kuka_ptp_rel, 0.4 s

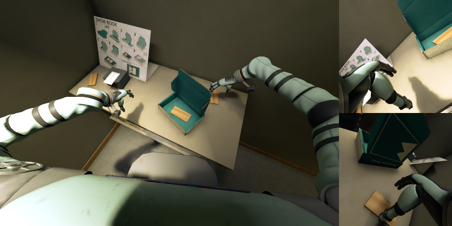R joints 60 52 -60 66 133 -73 -52, 550 -232 83, 0 1 -100, 13 99 1, 73, tips 13 -4 105, 17 82 105, 3 82 106. L joints 19 72 -32 134 52 -69 70, 404 252 126, 8 -2 -100, -96 26 -9, 73, tips 13 4 104, 18 -82 105, 3 -82 106. Torso joints 273. Base. Head 6 56. Camera 110 7 602, 47 5 -88, 10 -100 -1

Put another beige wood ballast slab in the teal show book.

R: PTP_REL {A1 1.12, A2 -2.19, A3 0.19, A4 -4.20, A5 1.70, A6 -3.67, A7 -2.50}
R: GRIP(72.9)
L: PTP_REL {A1 -0.03, A2 0.02, A3 0.02, A4 0.07, A5 -0.03, A6 -0.03, A7 0.05}
L: GRIP(73.0)
